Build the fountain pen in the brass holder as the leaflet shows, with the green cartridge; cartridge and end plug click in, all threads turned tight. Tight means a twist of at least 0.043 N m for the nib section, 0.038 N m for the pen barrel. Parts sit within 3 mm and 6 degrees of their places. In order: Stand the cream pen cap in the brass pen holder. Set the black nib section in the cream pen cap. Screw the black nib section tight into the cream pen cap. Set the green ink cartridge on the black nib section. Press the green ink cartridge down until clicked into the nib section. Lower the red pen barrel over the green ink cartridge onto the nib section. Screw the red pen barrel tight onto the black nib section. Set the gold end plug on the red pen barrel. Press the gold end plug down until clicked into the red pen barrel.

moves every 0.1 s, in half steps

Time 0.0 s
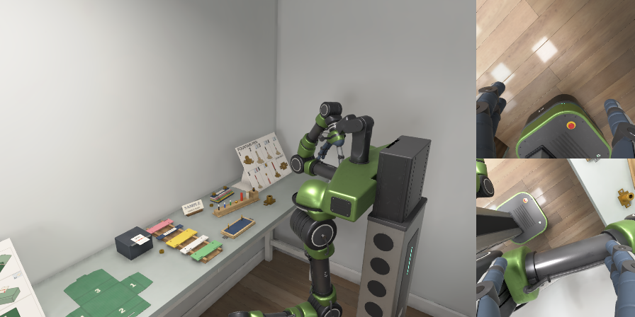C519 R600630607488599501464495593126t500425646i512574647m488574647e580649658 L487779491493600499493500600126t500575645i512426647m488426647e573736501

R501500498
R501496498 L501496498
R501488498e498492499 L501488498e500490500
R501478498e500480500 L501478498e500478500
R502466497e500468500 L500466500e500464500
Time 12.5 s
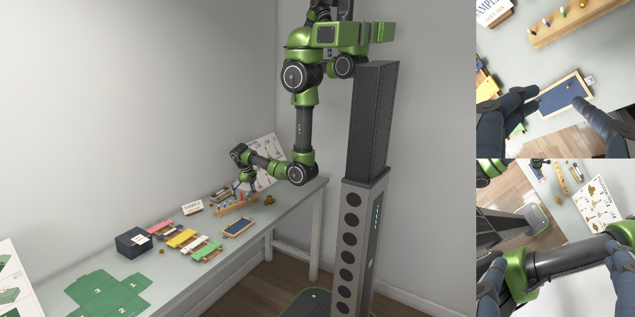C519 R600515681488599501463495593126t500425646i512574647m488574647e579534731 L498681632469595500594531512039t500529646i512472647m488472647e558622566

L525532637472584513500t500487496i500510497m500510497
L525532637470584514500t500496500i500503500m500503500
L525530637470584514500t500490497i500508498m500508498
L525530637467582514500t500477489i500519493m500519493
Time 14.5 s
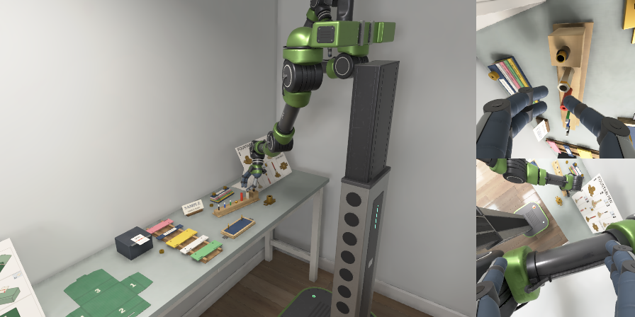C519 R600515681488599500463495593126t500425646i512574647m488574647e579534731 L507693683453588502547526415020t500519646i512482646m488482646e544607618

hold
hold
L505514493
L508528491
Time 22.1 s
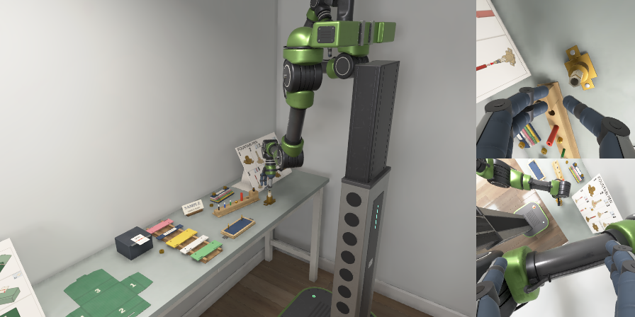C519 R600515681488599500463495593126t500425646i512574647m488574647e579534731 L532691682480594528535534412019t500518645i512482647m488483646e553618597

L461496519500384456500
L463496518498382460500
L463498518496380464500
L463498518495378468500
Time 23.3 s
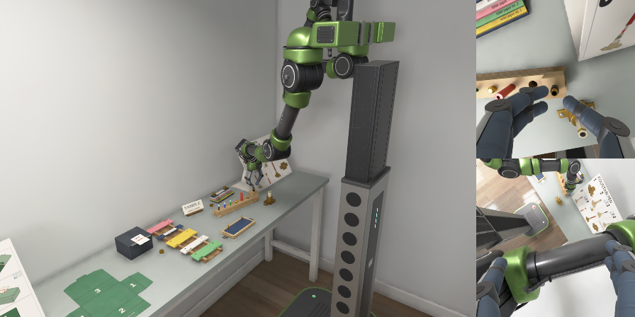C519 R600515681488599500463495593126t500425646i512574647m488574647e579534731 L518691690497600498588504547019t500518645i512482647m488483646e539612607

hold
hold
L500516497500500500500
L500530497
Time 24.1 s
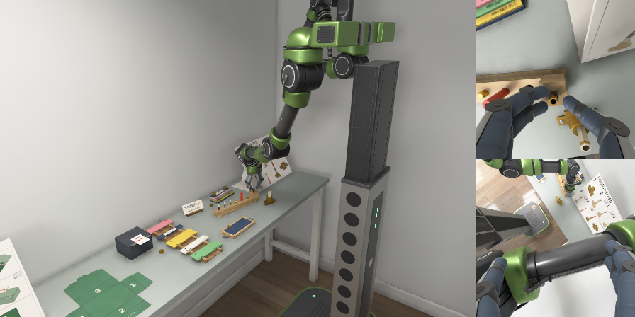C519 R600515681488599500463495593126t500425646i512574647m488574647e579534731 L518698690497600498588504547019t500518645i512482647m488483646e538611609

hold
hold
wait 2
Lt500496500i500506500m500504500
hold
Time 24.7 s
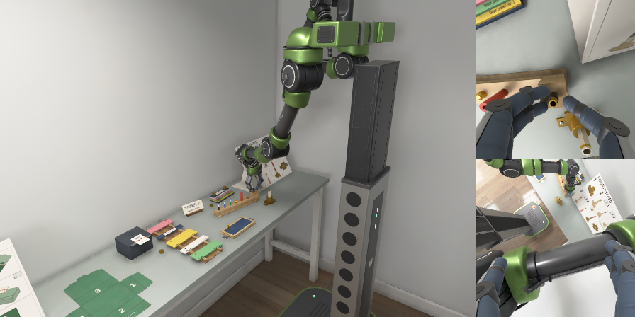C519 R600515681488599501463495593126t500425646i512574647m488574647e579534731 L518699690497600498588504547018t500518645i512482647m488483646e538611609

Lt500496500i500506499m500504500
Lt500496500i500506499m500505500
Lt500496500i500505500
Lt500496500i500504500m500505500
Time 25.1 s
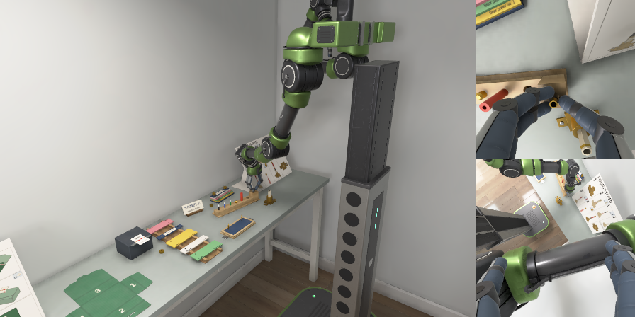C519 R600515681488599500463495593126t500425646i512574647m488574647e579534731 L518699690497600498588504547007t500513645i512490646m488488646e538611609

Lt500501500i500505500m500505500
Lt500499499i500502499m500501499
Lt500495498i500503498m500502498
Lt500492497i500503498m500503498
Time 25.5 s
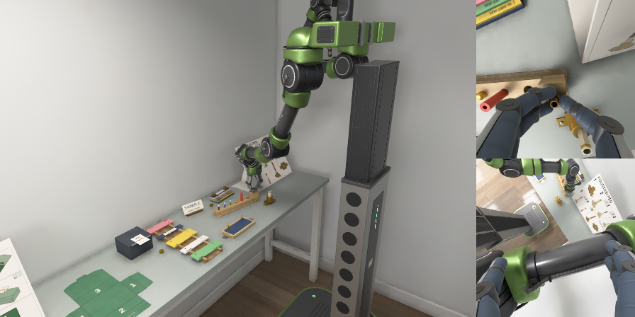C519 R600515681488599500463495593126t500425646i512574647m488574647e579534731 L518699690497600498588504547004t500513645i512492646m488490646e538611609

L500494497
L500486497i500504499m500504499
L500472497t500495498i500505498
L500458497
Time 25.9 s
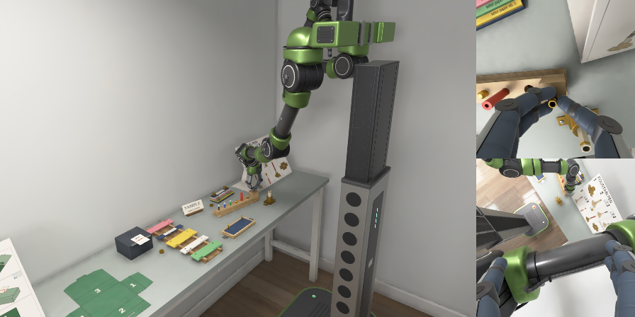C519 R600515681488599500463495593126t500425646i512574647m488574647e579534731 L518697690497600498588504547003t500511645i512492647m488490646e538611609

L500446497m500505498
L500440497
L500444497
L500456497
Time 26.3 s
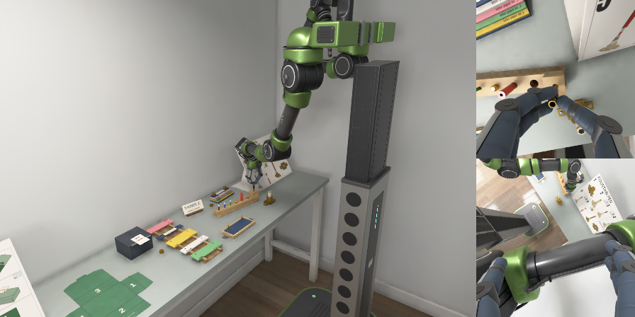C519 R600515681488599500463495593126t500425646i512574647m488574647e579534731 L518688690497600498588504547003t500511645i512492646m488490646e540613606

L500472497
hold
hold
hold
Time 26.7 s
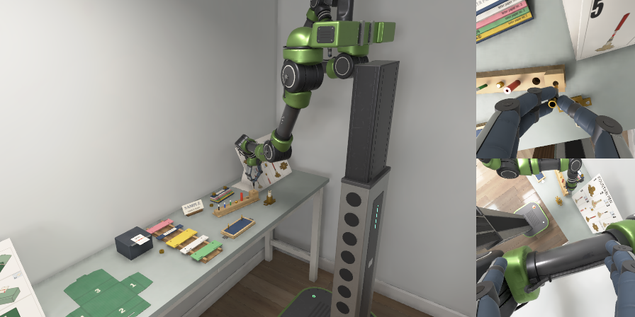C519 R600515681488599500463495593126t500425646i512574647m488574647e579534731 L518685690497600498588504547003t500511645i512492646m488490646e540613605

hold
L524492488500474500500
L546488477500446500500
L570484466500420500500
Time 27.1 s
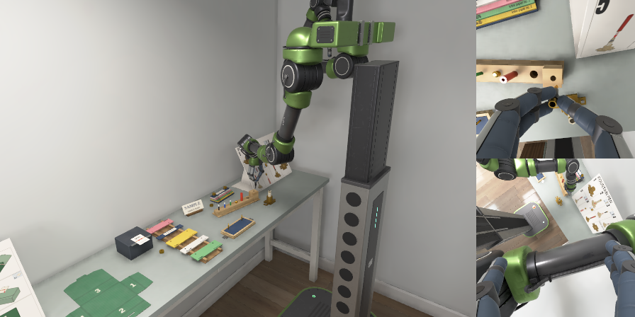C519 R600515681488599500463495593126t500425646i512574647m488574647e579534731 L522684689497600497579504561003t500511645i512492646m488490646e542615602

L582482458503406500500
L587480457503402500500
L582482461503406500500
L564484471502424499500
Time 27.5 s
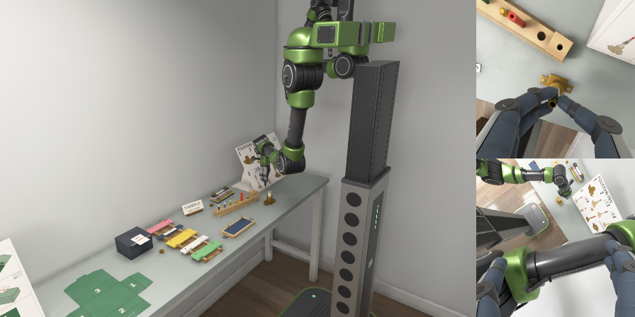C519 R601515681488599501463495593126t500425646i512574647m488574647e579534731 L535681682498600496537504593003t500511645i512492646m488490646e552621586

L543490480502448499500
L524494488502470499500
hold
hold
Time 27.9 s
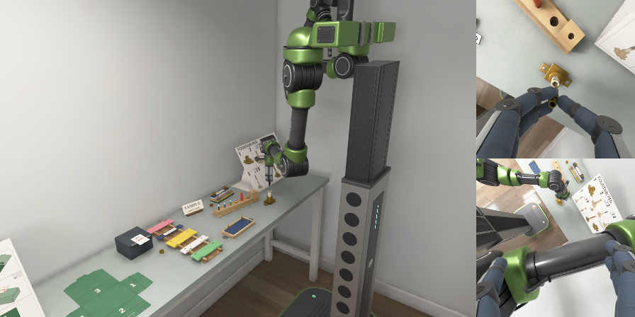C519 R600515681488599500463495593126t500425646i512574647m488574647e579534731 L539680681499600497520503598003t500511645i512492646m488490646e554622581

hold
hold
hold
hold
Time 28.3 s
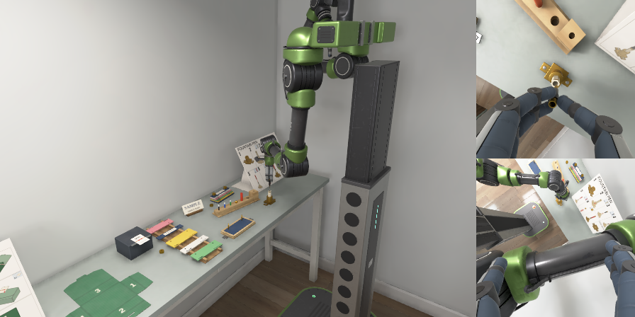C519 R600515681488599500463495593126t500425646i512574647m488574647e579534731 L539680681499600497520503598003t500511645i512492646m488490646e554622580

L500508500492500499500
L500514500486500499500
L500518500487500497500
L500518500
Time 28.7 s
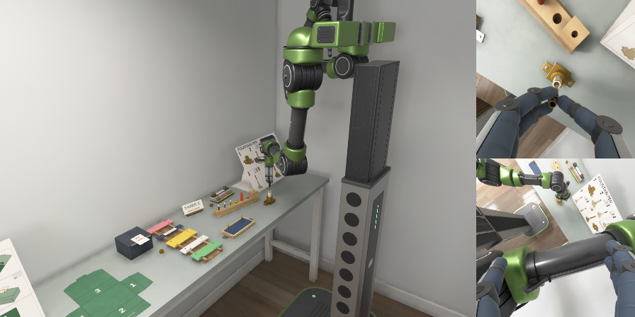C519 R600515681488599501463495593126t500425646i512574647m488574647e579534731 L539682681500600491520508598003t500511645i512492646m488490646e554621584

L500520497
L500524497
L500530497
L500538497
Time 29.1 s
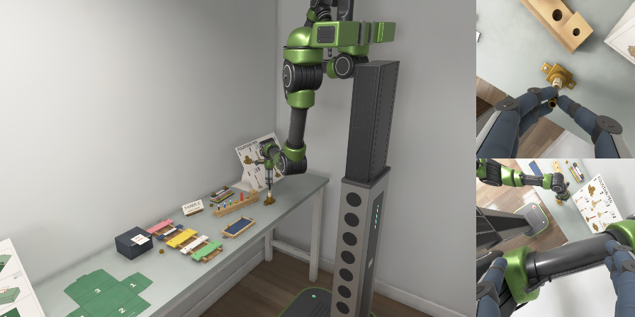C519 R600515681488599500463495593126t500425646i512574647m488574647e579534731 L539686681500600490520510597003t500511645i512492646m488490646e553621585

L500538497
L500536497
L500526497
L500518497
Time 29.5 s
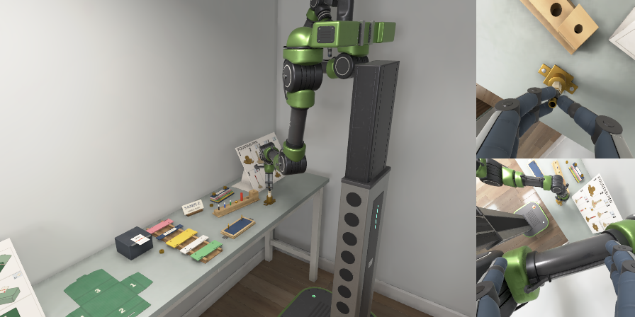C519 R600515681488599500463495593126t500425646i512574647m488574647e579534731 L539693681500600490520510597003t500511645i512492646m488490646e553621585

L500510497
hold
hold
hold
hold
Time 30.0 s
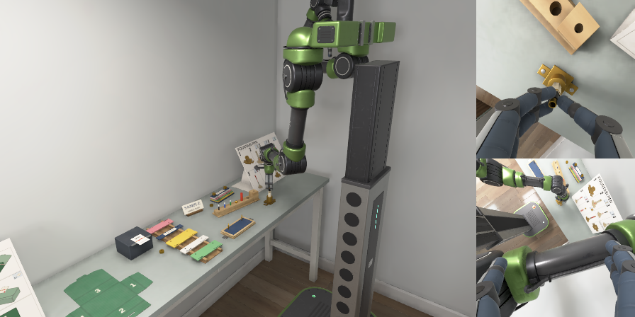C519 R600515681488599501463495593126t500425646i512574647m488574647e579534731 L539694681500600490520509597002t500511645i512492646m488490646e553621586

L502500496498546501500i500506498m500506498
L505500496498590501500t500494498m500507497
L505500496500626500500
L505500496500640497500
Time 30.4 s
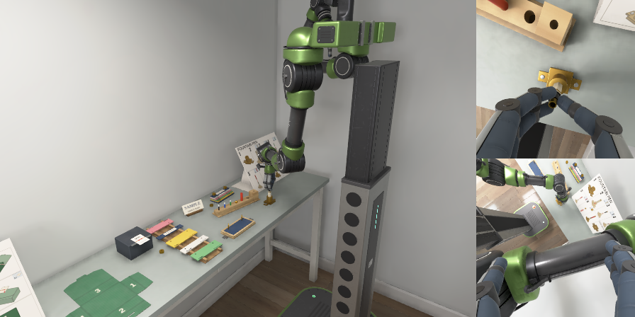C519 R600515681488599501463495593126t500425646i512574647m488574647e579534731 L539694680495599490562511578002t500511645i512492646m488491646e552620588

L505500496500646497500m500505498
L505500496500646497500
L503500495500646497500
L502500493500646497500
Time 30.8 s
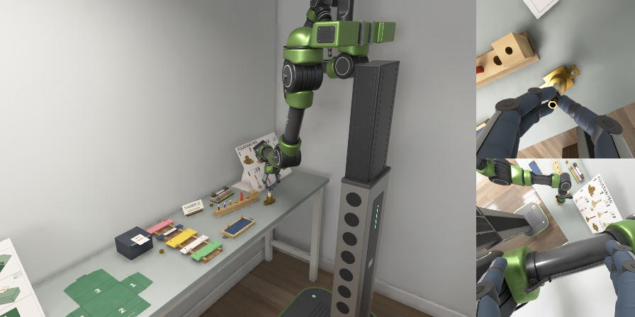C519 R600515681488599500463495593126t500425646i512574647m488574647e579534731 L540694680489599497599511508002t500511645i512492646m488491646e549618597

L501500492500646497500
L501498492499646498500
L499498493499646498500
L499500493497638500500
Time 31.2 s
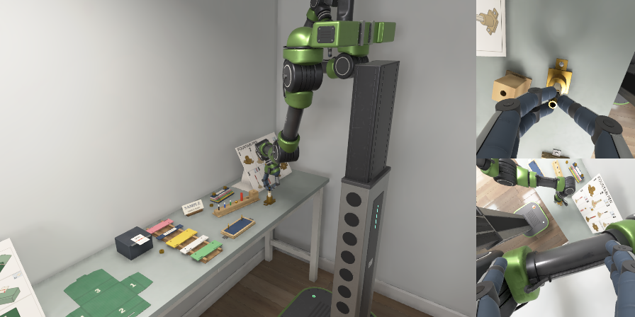C519 R600515681488599501463495593126t500425646i512574647m488574647e579534731 L540694679491599506574511433002t500511645i512492646m488491646e549614605

L499500493497600500500
L501498494497556500500
hold
hold
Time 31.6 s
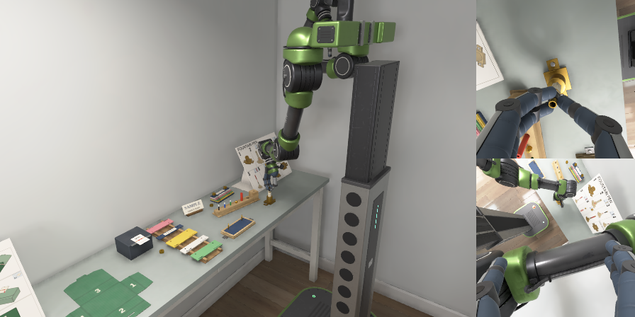C519 R600515681488599500463495593126t500425646i512574647m488574647e579534731 L540694679493600507547509413002t500511645i512492646m488491646e550613608

L500500497500502500500
hold
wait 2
Lt500497499i500503499m500503499
L500500497503492500500t500501500i500501500m500501500
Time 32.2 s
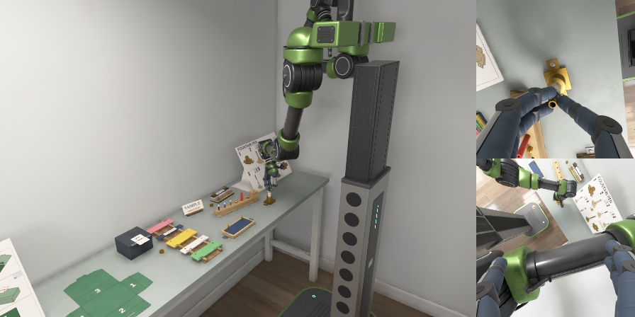C519 R600515681488599500463495593126t500425646i512574647m488574647e579534731 L540694679493600507547509412002t500511645i512492646m488491646e550613608

L502500499504458502500t500502500i500498500m500499500
L502502499508418504500t500503500i500497500m500497500
L503502500509386505500t500503500i500496500m500496500
L503502500511372507500t500503500i500496500
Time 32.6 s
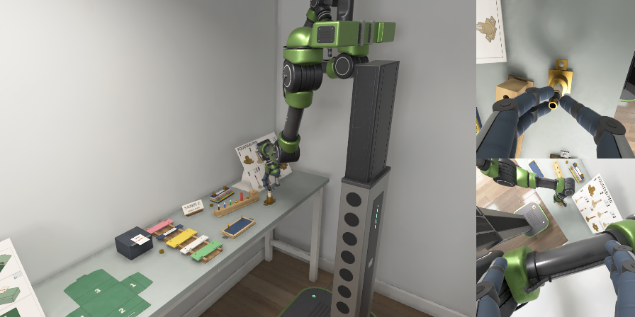C519 R600515681488599500463495593126t500425646i512574647m488574647e579534731 L540694680487599507580514441009t500515645i512489647m488487646e550615605

L506500501508366506500i500496500
L504500502504366505500i500496500m500498500
L503498503503364503500
L501498502503364500500
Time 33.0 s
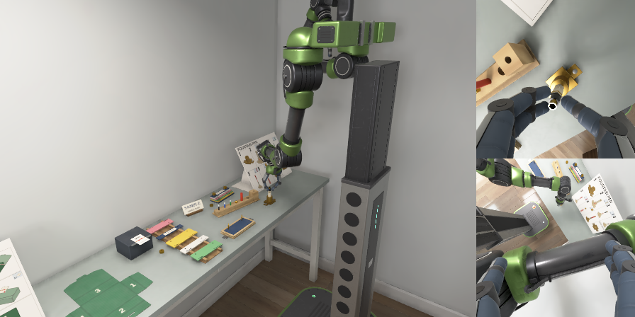C519 R600515681488599500463495593126t500425646i512574647m488574647e579534731 L540694680482598497598518511014t500516645i512485647m488485646e551617598

L501498502503364500500
L500500500502364499500m500499500
L498498501502364499500
L496498501502366499500
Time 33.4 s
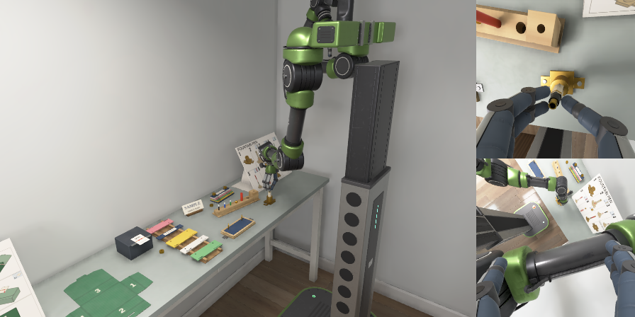C519 R600515681488599500463495593126t500425646i512574647m488574647e579534731 L539694680489598486563518576014t500516645i512484647m488485646e552619592

L496498501503366500500
L497498500503372500500
L498498501503406500500
hold
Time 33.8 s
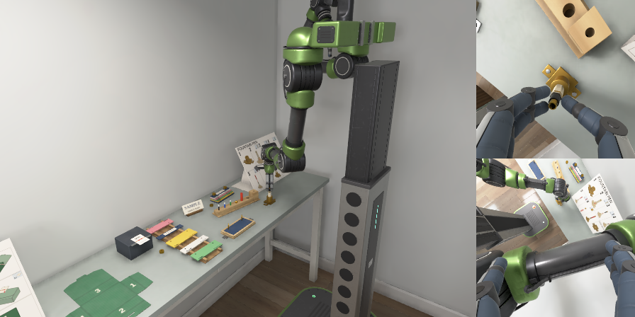C519 R600515681488599500463495593126t500425646i512574647m488574647e579534731 L539694681499598482505518598014t500516645i512484647m488484646e553620589

hold
hold
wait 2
Lt500496500i500505500m500504500
L502500496500502500500
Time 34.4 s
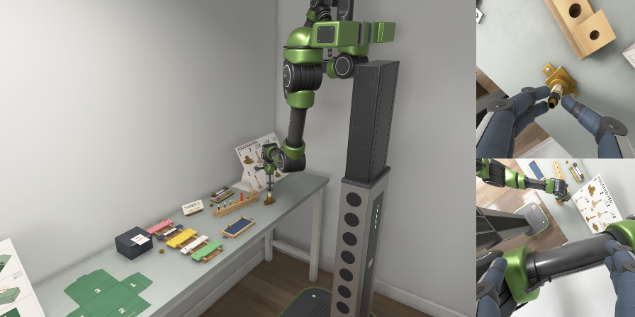C519 R600515681488599500463495593126t500425646i512574647m488574647e579534731 L539694681500598483500517598013t500515645i512485647m488485646e553620589

L502500496500504500500t500496500i500505500m500504500
L502500496500514500500t500496500i500505500m500505500
L503498497500550500500t500498500i500505500
L505498496500590500500t500501500i500501500m500502500
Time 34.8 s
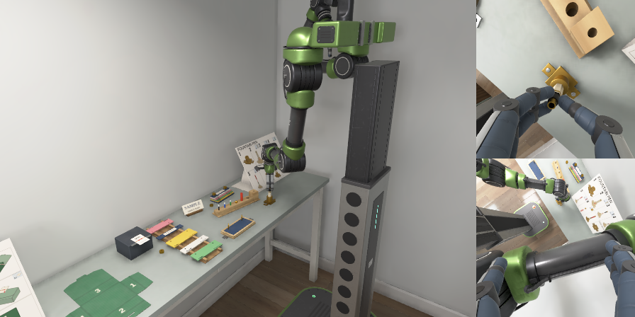C519 R600515681488599500463495593126t500425646i512574647m488574647e579534731 L539694681499598482504518598005t500512645i512490647m488489647e553620589

L505498496500620500500t500497499i500503499m500502499
L506500495500636500500t500493497i500504497m500503498
L505500496502642499500t500490496i500506497m500504498
L505500496500644497500m500504498
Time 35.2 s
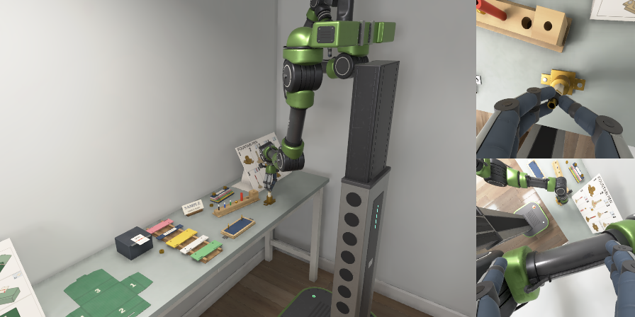C519 R600515681488599500463495593126t500425646i512574647m488574647e579534731 L540695680487598487570519569003t500511645i512491646m488490646e552619592

L503498495500642497500i500506498m500505498
L502498493500642497500
L501498492500642497500
L499498493500642497500
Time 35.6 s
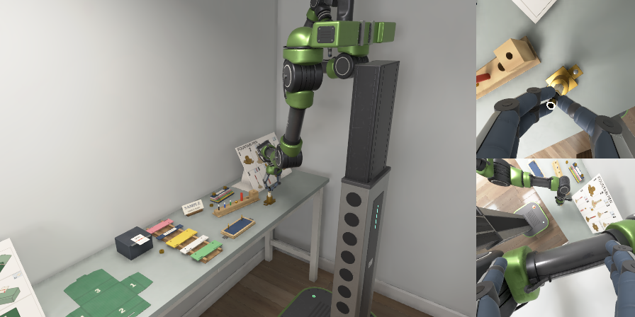C519 R600515681488599500463495593126t500425646i512574647m488574647e579534731 L540695680482598500598518499002t500510645i512491647m488490646e551618597

L499498493499642498500
L499498493499642498500
L498498494500642500500
L495498494499642498500
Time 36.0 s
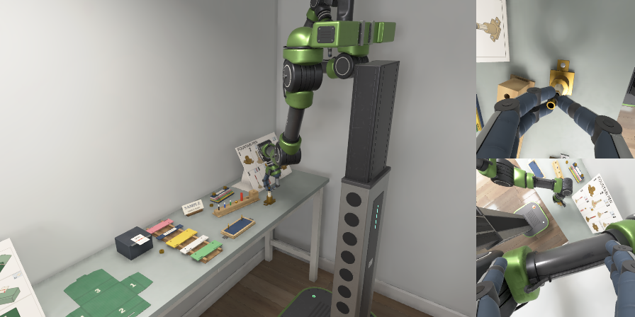C519 R600515681488599501463495593126t500425646i512574647m488574647e579534731 L540695679486598512575518436002t500510645i512491647m488490646e551616602

L495498494499642498500
L495498497498642501500
L495498497498644501500
L496498498498644501500
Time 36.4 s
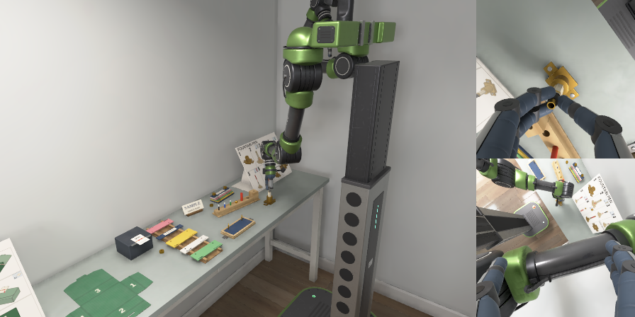C519 R600515681488599500463495593126t500425646i512574647m488574647e579534731 L539695679499598518507518402002t500510645i512491647m488491646e552615603

L494498499500644500500
L496498501500642500500
L496498501500642500500
L497498503500642503500
